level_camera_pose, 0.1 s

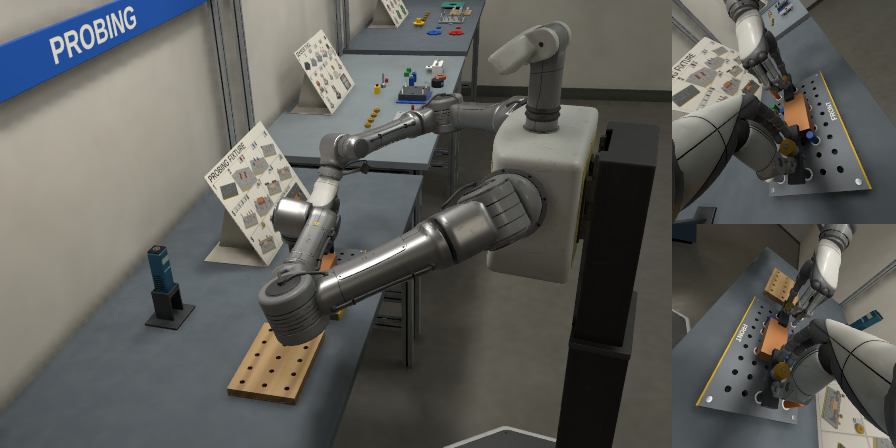R -71 903 1579, 0 100 2, -46 2 -89, 32, tips 15 27 134, 26 75 135, 7 74 135, -11 43 69. L -120 901 1402, 1 100 -2, 4 -2 -100, 31, tips 15 -27 134, 26 -75 135, 7 -74 135, -10 -43 67. Base. Camera 1000, -3 48 87, 100 5 0
R482726645500600502454502411032t500500500i500500500m500500500r500500500 L470725601501600498504498400031t500500500i500500500m500500500r500500500 B500500500

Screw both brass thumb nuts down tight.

R482725644500600500500500400024t501504500i500497500m500497500r500500503 L470725601500600500550500413023t501495500i500504500m500504500r500499504
